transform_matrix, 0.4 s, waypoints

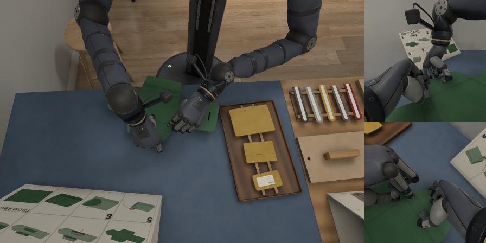R 551 -25 818, -42 1 -91, 80 48 -36, 28, tips 16 17 107, 16 77 108, 6 43 74, -10 40 66, -21 39 60. L 530 16 859, 43 -52 -74, -86 4 -52, 0, tips 21 -44 80, 18 -45 124, 6 -43 74, -10 -40 66, -22 -39 60. Base. Camera 751 107 1501, -35 -9 -93, -26 96 1
right matrix: -0.433 0.799 -0.418 0.551 0.877 0.481 0.010 -0.025 0.209 -0.362 -0.909 0.818; gripper: 0.028; thumb: 0.016 0.017 0.107; index: 0.016 0.077 0.108; middle: 0.006 0.043 0.074; ring: -0.010 0.040 0.066; little: -0.021 0.039 0.060
left matrix: -0.293 -0.856 0.426 0.530 -0.855 0.035 -0.517 0.016 0.428 -0.516 -0.742 0.859; gripper: 0.000; thumb: 0.021 -0.044 0.080; index: 0.018 -0.045 0.124; middle: 0.006 -0.043 0.074; ring: -0.010 -0.040 0.066; little: -0.022 -0.039 0.060
base: 0.000 0.000 0.000

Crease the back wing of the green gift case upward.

right matrix: -0.433 0.799 -0.418 0.551 0.877 0.480 0.010 -0.025 0.209 -0.362 -0.909 0.817; gripper: 0.027; ring: -0.010 0.040 0.067; little: -0.022 0.039 0.059
left matrix: -0.293 -0.855 0.427 0.526 -0.855 0.035 -0.517 0.015 0.427 -0.517 -0.742 0.848; thumb: 0.021 -0.045 0.080; index: 0.017 -0.046 0.124
